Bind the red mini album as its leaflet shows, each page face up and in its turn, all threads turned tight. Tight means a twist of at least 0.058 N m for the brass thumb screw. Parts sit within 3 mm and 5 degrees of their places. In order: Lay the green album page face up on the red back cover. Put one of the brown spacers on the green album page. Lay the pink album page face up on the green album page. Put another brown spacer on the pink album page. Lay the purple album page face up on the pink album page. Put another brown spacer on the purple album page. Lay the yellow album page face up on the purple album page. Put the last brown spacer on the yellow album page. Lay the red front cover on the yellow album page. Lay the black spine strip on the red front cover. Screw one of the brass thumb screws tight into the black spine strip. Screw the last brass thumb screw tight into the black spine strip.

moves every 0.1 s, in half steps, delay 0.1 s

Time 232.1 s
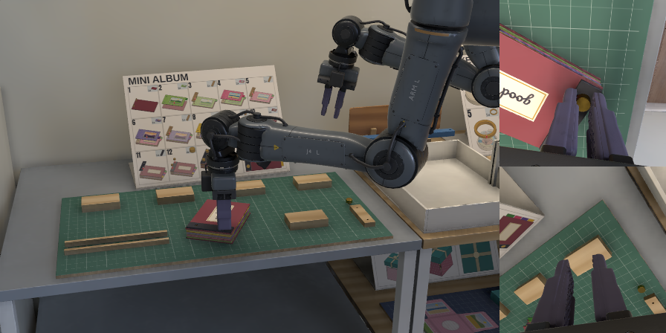C521 R552627660483599504595517475022e642598626 L486661573500600500496500400015e566605529

L500500500500616500500
L500500500500616500500
L498500500500616500500
L498500498500616500500
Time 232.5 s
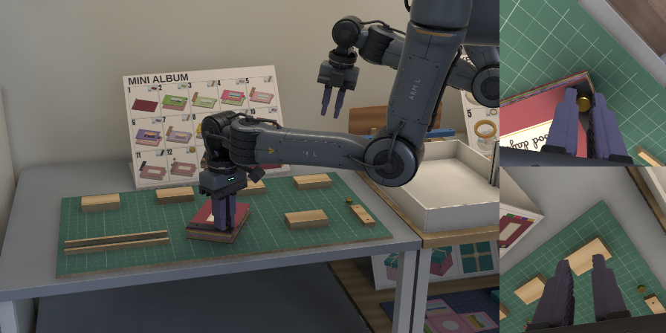C521 R552627660483599504595517475022e642598626 L486661573500600500420500440015e565604531

L500500500500616500500e476494513
L500502500500614500500
L500502500498614500500
L500502500498616500500
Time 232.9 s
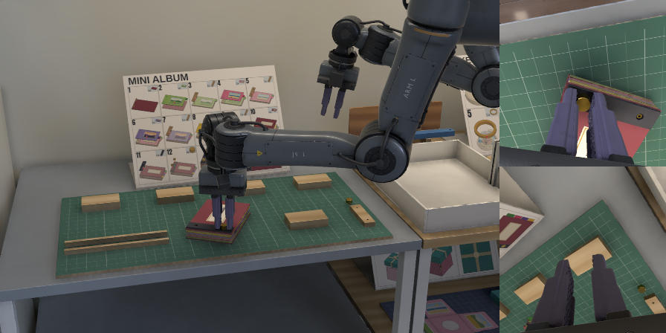C521 R552627660483598504595517475022e643598626 L486661573500600500403500524015e560603533

L500502500500616500500e476494504
L500502500500616498500e488496502
L500504500500616500500e496498499
L500504500500616500500e499502496
